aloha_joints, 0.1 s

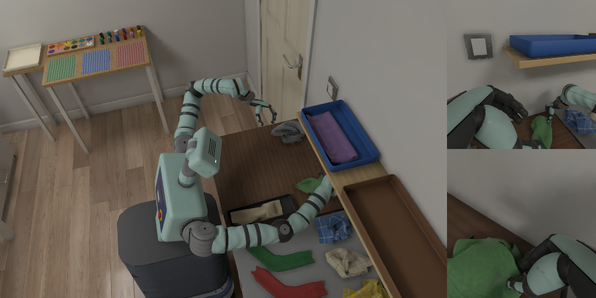R joints 95 29 -50 45 92 -81 65, 743 -52 789, -25 34 -91, 96 0 -27, 0, tips 14 31 105, 17 43 106, 3 39 105. L joints 101 96 -40 116 129 -70 91, 514 175 1106, 0 -71 -71, -100 0 0, 34, tips 12 -16 104, 18 -62 105, 4 -63 105. Torso joints 98. Base. Camera 181 -884 2262, 8 64 -76, 97 -22 -9
[1.756, 1.670, -0.706, 2.024, 2.246, -1.224, 1.587, 0.42, 0.012, -0.016, 0.104, 0.018, -0.062, 0.105, 0.004, -0.063, 0.105, 1.666, 0.498, -0.880, 0.791, 1.606, -1.409, 1.129, 0.00, 0.014, 0.031, 0.105, 0.017, 0.043, 0.106, 0.003, 0.039, 0.105, 0.098, 0.000, 0.000, 0.000]

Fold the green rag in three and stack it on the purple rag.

[1.756, 1.671, -0.706, 2.025, 2.246, -1.224, 1.587, 0.42, 0.012, -0.016, 0.105, 0.018, -0.062, 0.105, 0.004, -0.062, 0.105, 1.669, 0.515, -0.882, 0.835, 1.599, -1.418, 1.159, 0.00, 0.015, 0.054, 0.095, 0.016, 0.027, 0.098, 0.005, 0.031, 0.101, 0.098, 0.000, 0.000, 0.000]
